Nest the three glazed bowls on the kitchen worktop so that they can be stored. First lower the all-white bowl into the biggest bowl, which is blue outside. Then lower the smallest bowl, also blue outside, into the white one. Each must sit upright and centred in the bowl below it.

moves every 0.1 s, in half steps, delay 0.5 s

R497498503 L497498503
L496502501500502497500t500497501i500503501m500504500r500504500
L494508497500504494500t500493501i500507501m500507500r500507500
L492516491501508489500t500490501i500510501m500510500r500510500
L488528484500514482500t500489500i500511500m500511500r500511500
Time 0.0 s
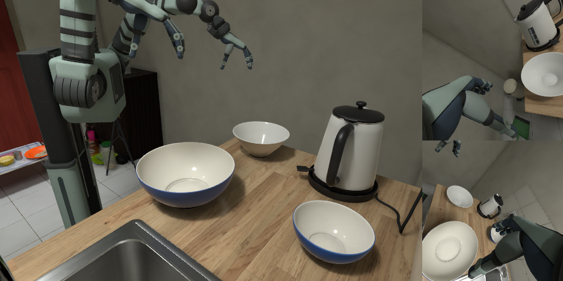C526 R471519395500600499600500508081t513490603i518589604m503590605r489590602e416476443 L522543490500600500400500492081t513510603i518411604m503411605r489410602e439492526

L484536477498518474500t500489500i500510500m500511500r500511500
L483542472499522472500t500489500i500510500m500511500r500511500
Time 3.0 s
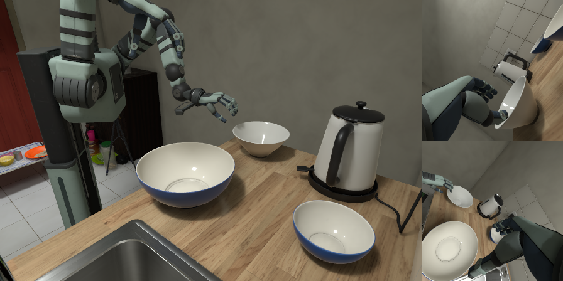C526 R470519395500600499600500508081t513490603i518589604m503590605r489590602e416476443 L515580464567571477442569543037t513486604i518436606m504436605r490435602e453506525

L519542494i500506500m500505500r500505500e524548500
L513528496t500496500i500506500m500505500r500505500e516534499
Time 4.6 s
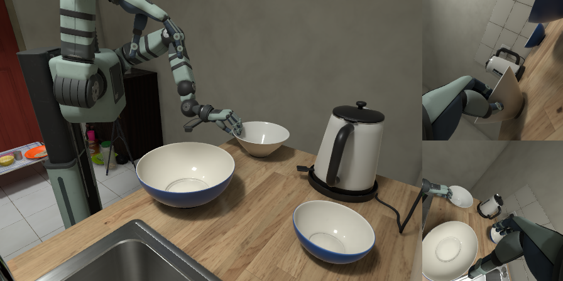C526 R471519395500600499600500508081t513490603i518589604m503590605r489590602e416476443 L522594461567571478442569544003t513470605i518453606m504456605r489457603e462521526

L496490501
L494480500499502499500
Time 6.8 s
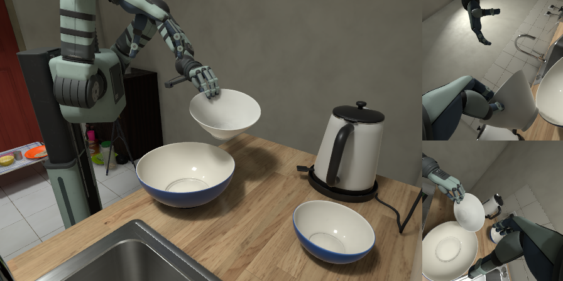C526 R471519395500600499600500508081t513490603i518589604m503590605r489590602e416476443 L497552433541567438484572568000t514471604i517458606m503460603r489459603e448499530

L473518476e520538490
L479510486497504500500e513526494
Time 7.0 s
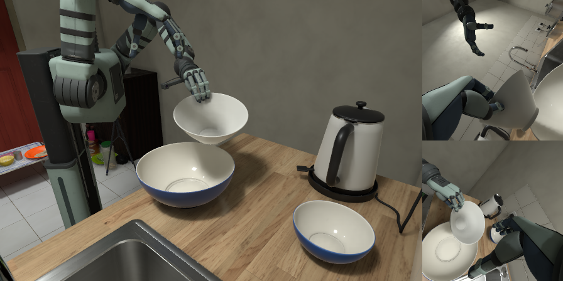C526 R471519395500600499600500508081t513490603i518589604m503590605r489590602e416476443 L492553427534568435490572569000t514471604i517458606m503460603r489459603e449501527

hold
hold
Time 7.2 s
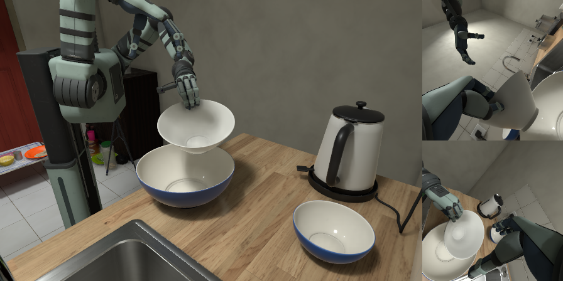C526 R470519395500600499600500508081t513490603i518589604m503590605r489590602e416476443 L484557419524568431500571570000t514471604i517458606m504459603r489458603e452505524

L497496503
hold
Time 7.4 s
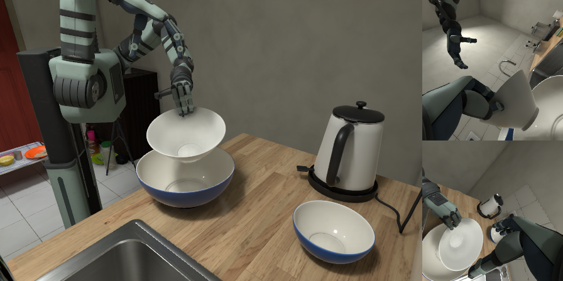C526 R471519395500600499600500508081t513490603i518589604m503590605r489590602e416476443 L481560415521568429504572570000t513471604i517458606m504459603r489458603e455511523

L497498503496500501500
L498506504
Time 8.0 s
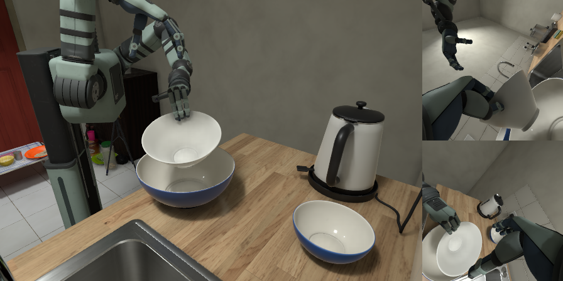C526 R471519395500600499600500508081t513490603i518589604m503590605r489590602e416476443 L479561413520568429504572570000t513471604i517458606m504459603r489458603e456513522

L504572496497498508500i497517492r501508496e521578497
L497552500508498506500e507536496
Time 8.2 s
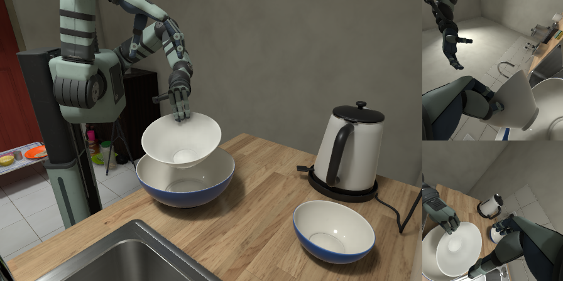C526 R471519395500600499600500508081t513490603i518589604m503590605r489590602e416476443 L479563413520567429504572569000t513471604i517458606m504459603r489458603e457514522

L493530504522500504500e500500500
L490516507531500504500e493474495
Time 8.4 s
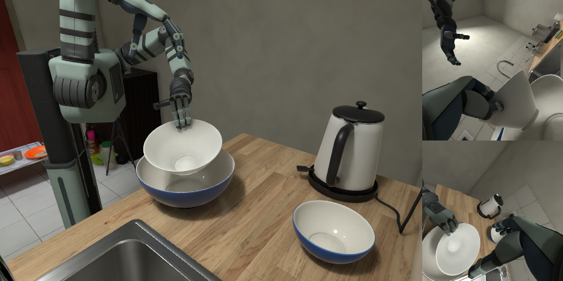C526 R470519395500600499600500508081t513490603i518589604m503590605r489590602e416476443 L480569413518567428501573568000t513471604i518458605m504459603r490458603e460520523

L491514508535500506500e485460487
L494514508536500507500e481460479
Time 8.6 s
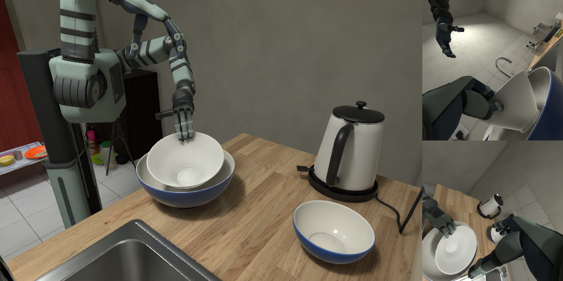C526 R471519395500600499600500508081t513490603i518589604m503590605r489590602e416476443 L481578412516567428497574568000t513471604i518458605m504459603r490457603e463529523

L495514507536500507500e483470478
L497514508538500506500e484478477
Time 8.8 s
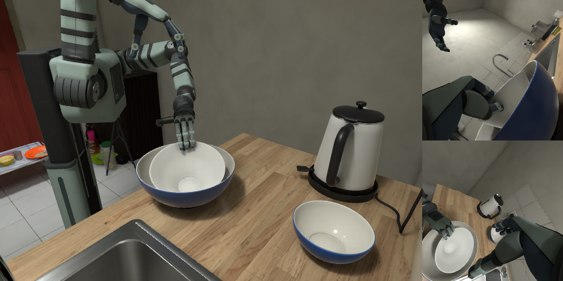C526 R471519395500600499600500508081t513490603i518589604m503590605r489590602e416476444 L481583412515569430496571570001t513471604i519457606m504459603r489457603e464534522

L495512507536500507500e484486471
L496508504524500505500e497506484
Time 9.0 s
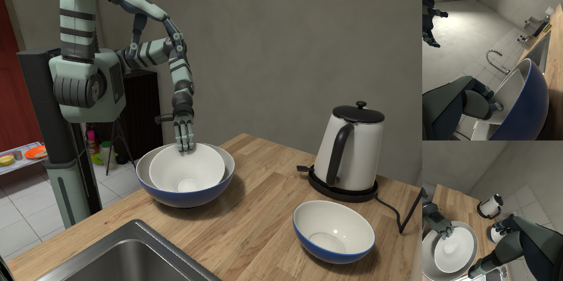C526 R470519395500600499600500508081t513490603i518589604m503590605r489590602e416476444 L481585413514577438495563577000t512470604i518458605m504459603r489458602e464531522

Le511526503
Lt501465482r501505498e519540512
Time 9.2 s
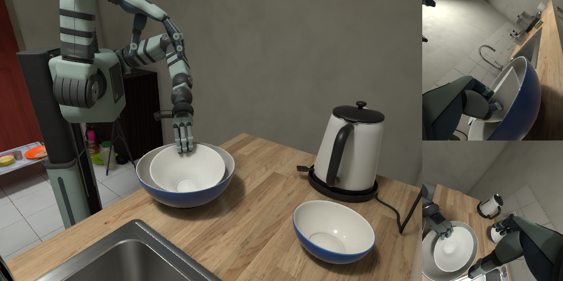C526 R470519395500600499600500508081t513490603i518589604m503590605r489590602e416476444 L480587414511586451493550586000t513470604i518457606m504459603r489459602e462527520

L499500501e519548509
L499504501508500500500t500474490i498513495m500503499r501503498e511540503
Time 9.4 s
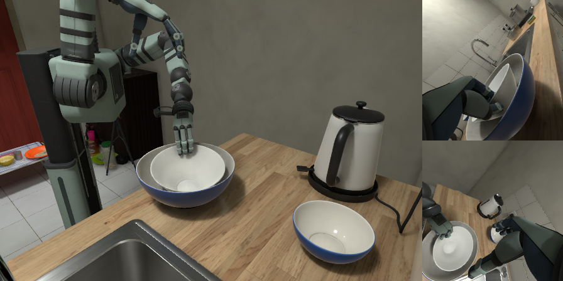C526 R470519395500600499600500508081t513490603i518589604m503590605r489590602e416476443 L480588415510592462492539592002t513472605i518457606m504458603r489459602e460524518

L497506503518500502500t499492498i499504499m500501500r500501499
L497506503525500504500t499500500i500499500m500499500r500499500
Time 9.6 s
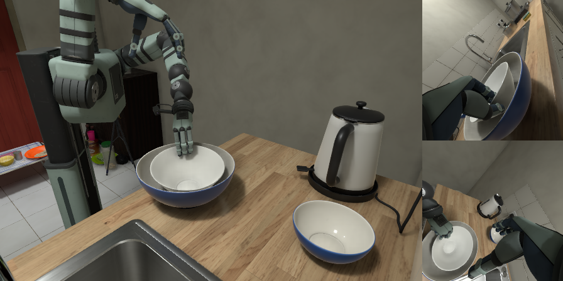C526 R470519395500600499600500508081t513490603i518589604m503590605r489590602e416476443 L480589415508594468492533594003t513473605i518457606m504459603r489460601e459524517

L497502500522500504500t500499499e485492465
L497500500514500504500t500497499i500498501m500498500r500499500
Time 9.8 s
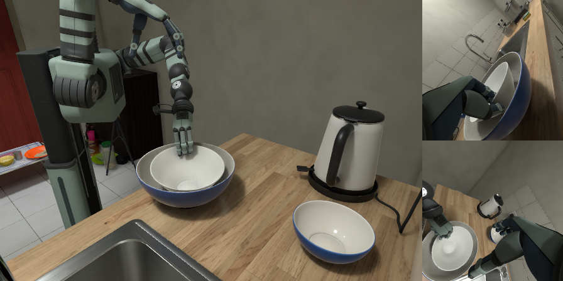C526 R470519395500600499600500508081t513490603i518589604m503590605r489590602e416476443 L480589415508594468491533594003t513473605i518457606m504459603r489459601e462528519

Lt500497499m500498500r500498500
Lt500498499i500494501m500496500r500496500
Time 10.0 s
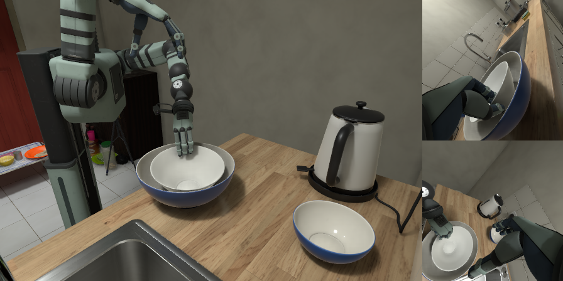C526 R471519395500600499600500508081t513490603i518589604m503590605r489590602e416476443 L480589415508595471491530595005t514475605i518457606m504459603r490459601e463533520

L498498504501500499500t499500499i500490500m500493501r500491501
Lt499499499i500489498m500492502r500490501
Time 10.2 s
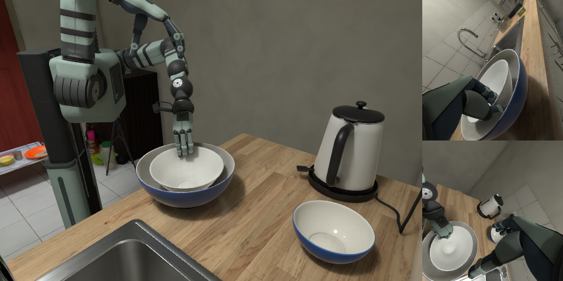C526 R471519395500600499600500508081t513490603i518589604m503590605r489590602e416476443 L480590415507597478491523597008t513478606i518457606m504458603r489459601e462531516

Lt499498499i500493499
L499496501t499497499i500498499m500496501r500496500
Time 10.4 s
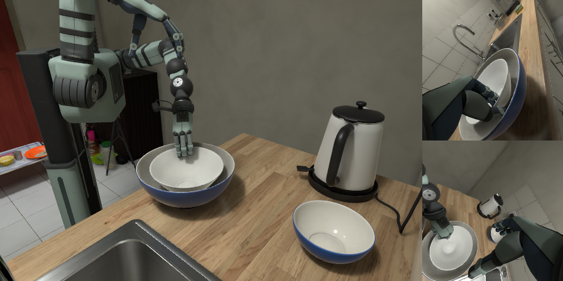C526 R470519395500600499600500508081t513490603i518589604m503590605r489590602e416476443 L479590415505598483491517598010t514480606i518457606m504458603r489459601e461531514

L498490504t499501499i500498500m500494500r500495500
L497482508t499505499i500495500m500492500r500492500
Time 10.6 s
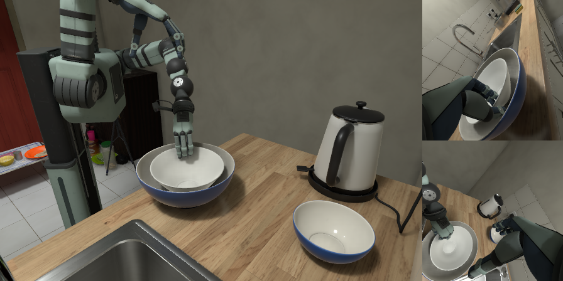C526 R471519395500600499600500508081t513490603i518589604m503590605r489590602e416476444 L480590416505599484491517598012t514479605i518453607m504455603r489456601e461531514

L494470514t499507499m500493500
R499500501t500502501i500498501m500498500r500498500 L495456521500498500500t499504499i500498500m500497500r500497500
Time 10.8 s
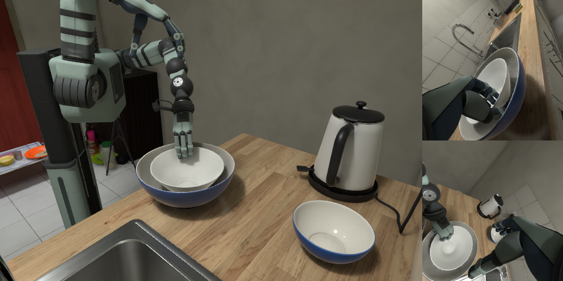C526 R471519395500600499600500508081t513490603i518589604m503590605r489590602e416476444 L479590416505599484491516598019t513479605i518446605m504450604r489449602e460531513

R504506499t500505501i500495501m500494500r500495500 L493434536500494500500t500505500i500497500m500496500r500497500
R515516492499502499500t500508501i500492501m500491500r500491500e509502495 L491422546501486501500t501506501i500494500m500494500r500494500e498454545
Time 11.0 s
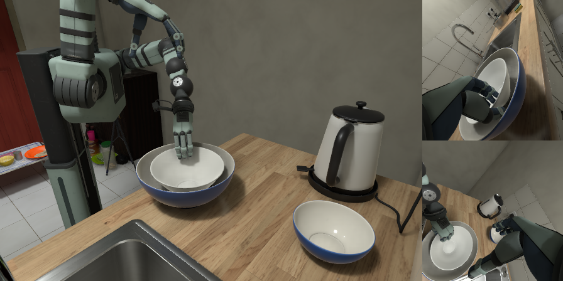C526 R470519395500600499600500508081t513490603i518589604m503590605r489590602e416476444 L480590416505599484491516598020t513478604i518445605m504448605r489447602e460531513

R531532483499504496500t500510500i500490500m500490500r500490500e518504490 L490430552501474504500t501508501i500491500m500491500r500490500
R545546475499504493500t500511500i500490500m500489500r500489500 L492446551501466504500t501510501i500489500m500489500r500489500
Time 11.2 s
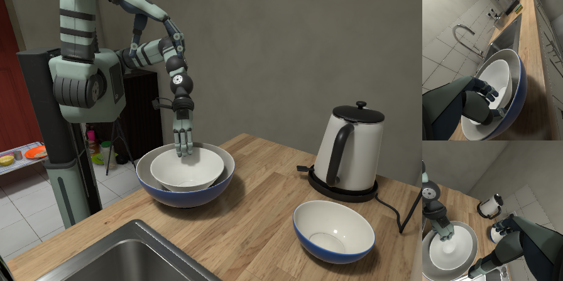C526 R471519395500600499600500508081t513490603i518589604m503590605r489590602e416476444 L479588416505599484491516598027t512481604i518442605m504442605r489442602e460530514

R558560469499506493500t500511500i500490500m500489500r500489500 L493456546503464503500t500511500i500489500m500489500r500489500
R566566462496508493500t500511500i500489500m500489500r500489500 L492462545504462504500t500511500i500489500m500489500r500489500
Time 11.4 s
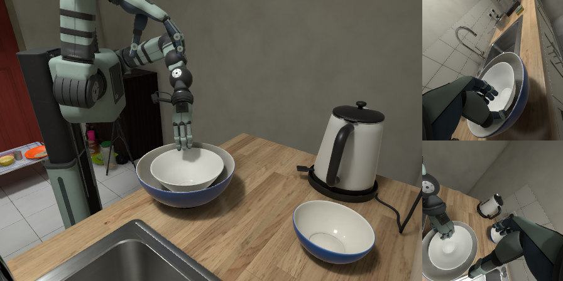C526 R471519395500600499600500508081t513490603i518589604m503589605r489589602e416476443 L479584418505599484490516598031t512484603i518440605m504440605r489440602e460527516

R567566461496508493500t500503500i500497500m500496500r500494500e571524474 L492464545504462504500t500511500i500489500m500489500r500489500
R565566465498506491500t500510500i500495500m500498500r500495500e569528469 L491464546503462503500t500511499i499491500m500489500r500490500
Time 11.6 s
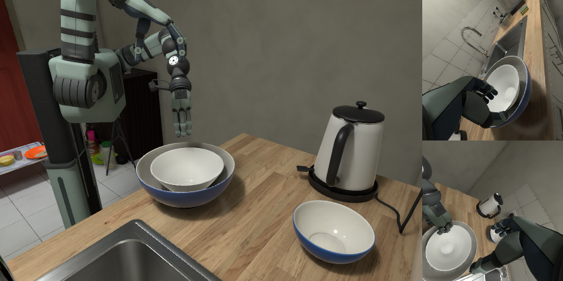C526 R473521393501600499600499507074t513496605i518582606m503583605r490583602e417476443 L478574424506599485483516597039t512488604i518437605m504436605r489436602e460521521

R565566465498506491500t500501500i500499500m500498500r500499500e564532466 L491464546501462504500t500508499i500490499m500489500r500490500
R565566465496508490500t500503500i500495500m500495500r500497500 L492464545501462504500r500493500
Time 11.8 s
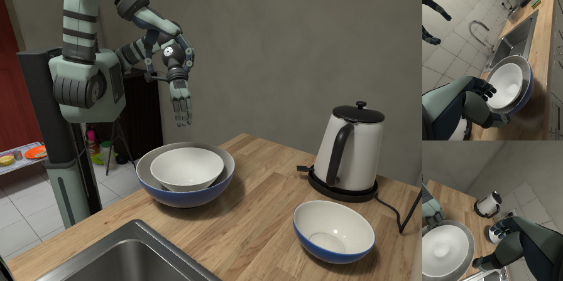C526 R479527390503600499600497506061t513503604i518575605m503576605r490576602e420477441 L477569429506599486470515594051t513494605i518430605m504430605r489429602e460517526

R567566464496508490500t500506499i500495499m500497499 L492468542503466503500i500496499
R566566462498506491500t501520496i500488498m500494499 L493470536503470503500
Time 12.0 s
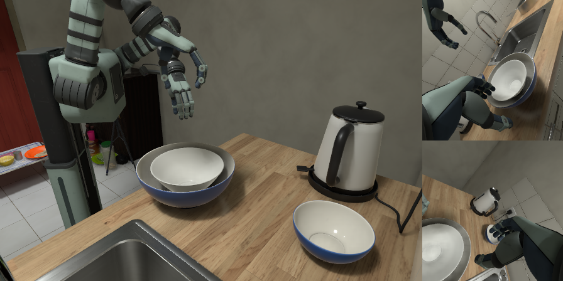C526 R487534386505600498600495503048t513509604i518569605m503569605r490569602e427479439 L477565434506599488457513589065t512501605i518423606m504423605r489422602e458513529

R566566462498506491500t500501500i500499500m500499500r500499500 L494480527503478503500
R567566464498508491500 L496488517501486501500
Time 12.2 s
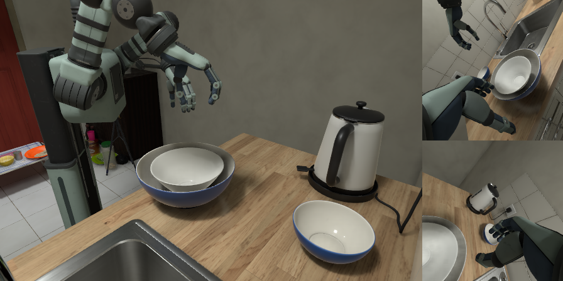C526 R494542382508600497600492501044t513512605i518568605m503569605r490567602e434482435 L476561439507599489445513582079t512508604i518416605m504416605r489416602e456509531

R568566465498508491500i500505501 L497494508
R568564465498506491500
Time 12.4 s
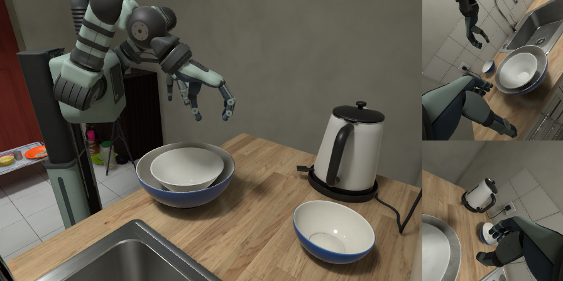C526 R502549378511599496599489498041t513513605i518566605m503566605r490566602e440485432 L476558443507599490434511574081t512510603i518411604m504411605r489411602e454505532

R568562465498506491500
R567560464498506491500
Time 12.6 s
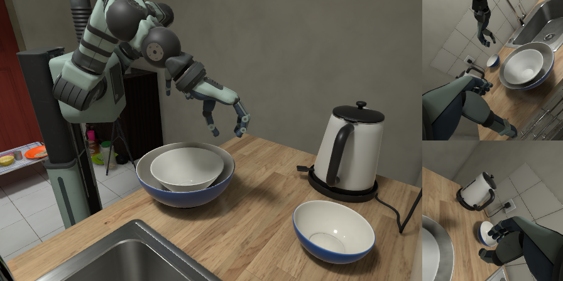C526 R509556373514599495599486496026t513523603i518559604m503564605r490565602e446489427 L475555447506599492426510567081t513510603i518411604m504411605r489410602e451502533

R563552465498506491500
R555542469498506491500
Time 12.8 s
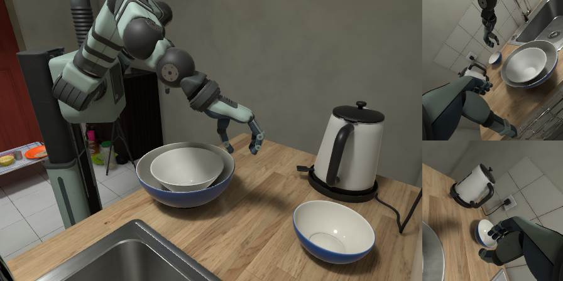C526 R517564369516598494598483493034t513517604i518563605m503564605r490565602e451494423 L475554448506600492423510564081t513510603i518411604m504411605r489410602e450501533

R539526481
R523512490
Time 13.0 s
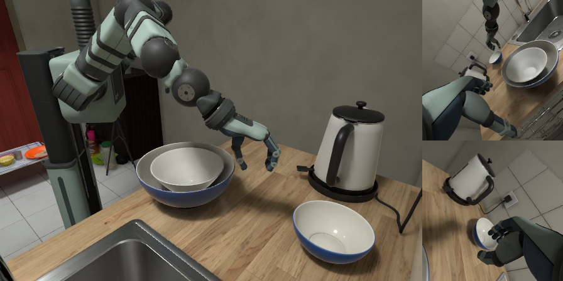C526 R525571365519598493598481491037t513515604i518564605m503564605r490565602e455500418 L475554448506600492423510564081t512510603i518411604m504411605r489410602e450500533

R509502498
hold
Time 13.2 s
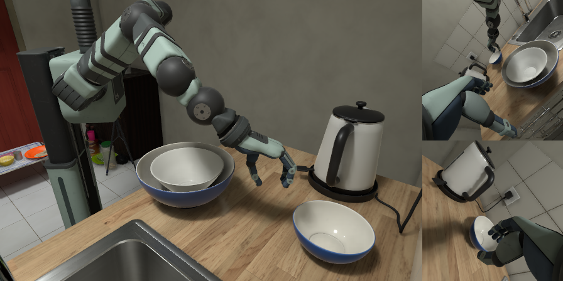C526 R532577361521597492597478490037t513515604i518564605m503564605r490565602e459506414 L475554448506600493423509564081t512511603i518411604m504411605r489410602e450500533

hold
hold
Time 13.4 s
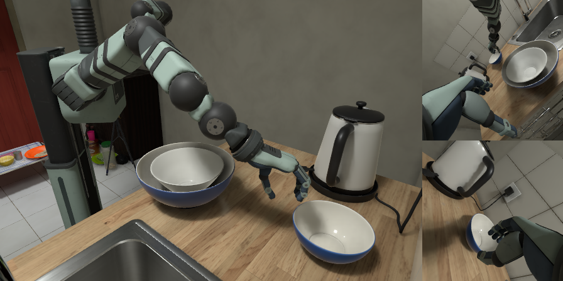C526 R538582357524597491596476488037t513515604i518564605m503564605r490565602e462513410 L475554448506600493424509564081t512511603i518411604m504411605r489410602e450500533

hold
hold
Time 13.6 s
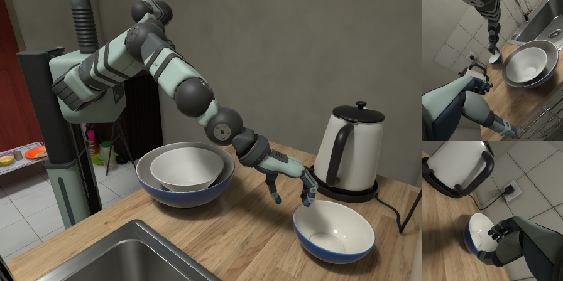C526 R540583356524597491596475488037t513515604i518564605m503564605r490565602e463516408 L475554448506600493424509564081t512511603i518411604m504411605r489410602e450500533

R496496504 L497500503
hold
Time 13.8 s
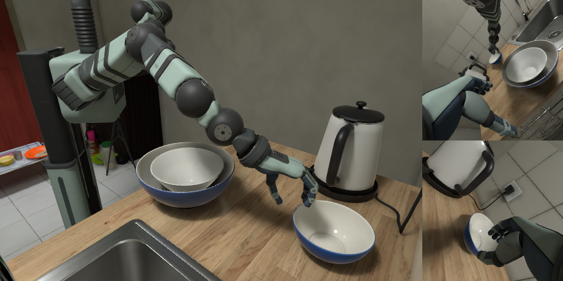C526 R540583356524597491596475488037t513515604i518564605m503564605r490565602e463516407 L475554448506600493424509564081t512511603i518411604m504411605r489410602e450500533

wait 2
R500506503t500503500i500498500m500498500r500498500
R506516503t500506500i500495500m500495500r500495500
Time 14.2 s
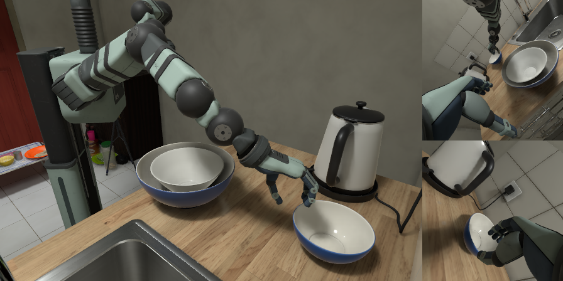C526 R540583356524597491596475488037t513515604i518564605m503564605r490565602e463516407 L475554448506600493424509564081t512511603i518411604m504411605r489410602e450500533

R508530500r500495500
R511540498499502499500t500505500i500495500m500495500r500495500
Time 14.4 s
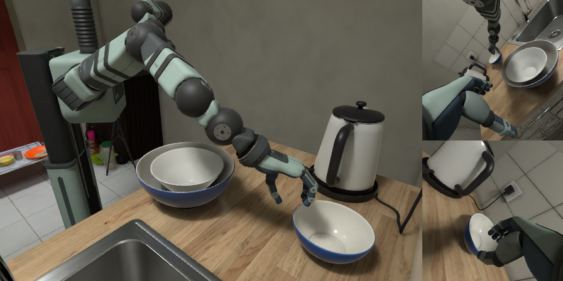C526 R540583357524597491596475488037t513515604i518564605m503564605r490565602e463516408 L475554448506600493424509564081t512511603i518411604m504411605r489410602e450500533

R510542499t500504500i500495500m500495500r500495500
R506538500t500504500i500495500m500495500r500495500
R503528500t500504500i500495500m500495500r500495500
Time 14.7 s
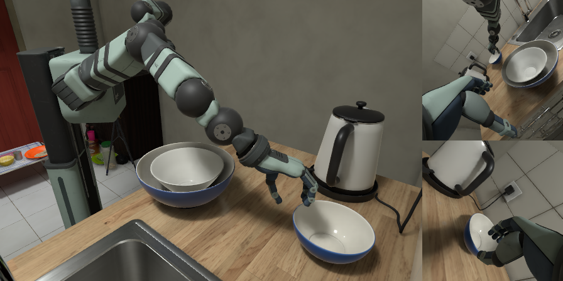C526 R540583357524597491596475488036t513515604i518563605m503564605r490565602e463516408 L475554448506600493424509564081t512511603i518411604m504411605r489410602e450500533

R501516501t500504500i500495500m500495500r500495500
Rt500504500i500495500m500495500r500495500
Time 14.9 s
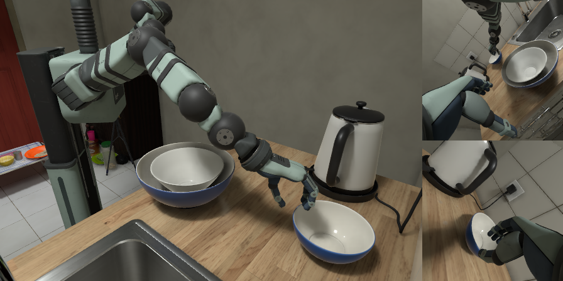C526 R541586357524597491596475488029t513519604i518560605m503561605r490561602e464518407 L475554448506600493424509564081t512511603i518411604m504411605r489410602e450500533

Rt500504500i500495500m500495500r500495500
Rt500504500i500495500m500495500r500494500
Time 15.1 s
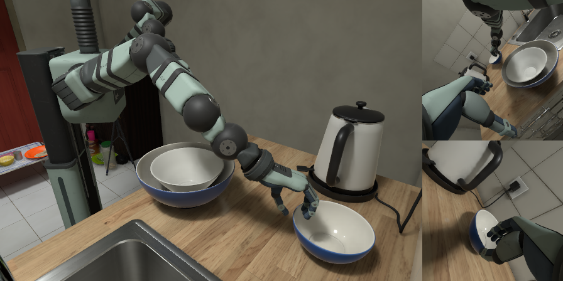C526 R543590356524597491596475487025t513521604i518558605m503559605r490559602e465522406 L475554448506600493424509564081t512511603i518411604m504411605r489410602e450500533

Rt500504500i500494500m500495500r500494500
Rt500505500i500494500m500495500r500494500
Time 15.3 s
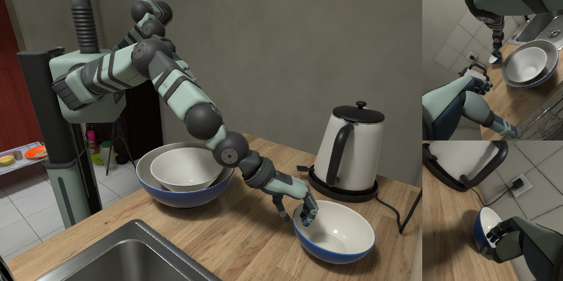C526 R544594356524597490596475487020t513523604i518555605m503555605r490556602e466524405 L475554448506600493424509564081t512511603i518411604m504411605r489410602e450500533

Rt500505500i500495500m500495500r500495500
Rt500502500i500498499m500498500
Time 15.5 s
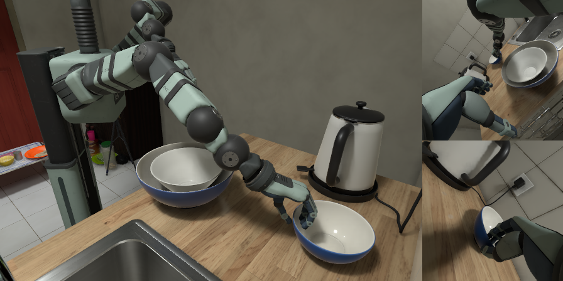C526 R544596356525596490596474487013t513526604i518551605m503552605r490552602e466525405 L475554448506600493424509564081t512511603i518411604m504411605r489410602e450500533

Rt501512495i499491496m500498498r500495500
Rt502524488i498484492m500495496
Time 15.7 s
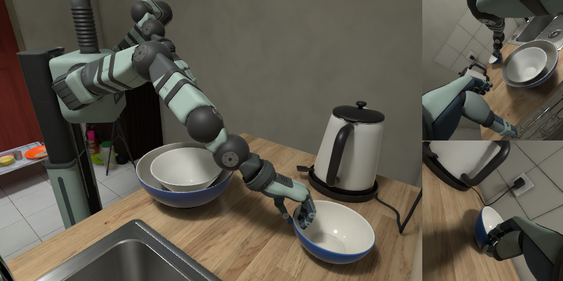C526 R544596356525596490596474487009t513528605i518549606m503550605r490550602e466525405 L475554448506600493424509564081t512511603i518411604m504411605r489410602e450500533

R496500501t504532481i498481489m501493495r501494497
Rt504531482i498481490r501493496
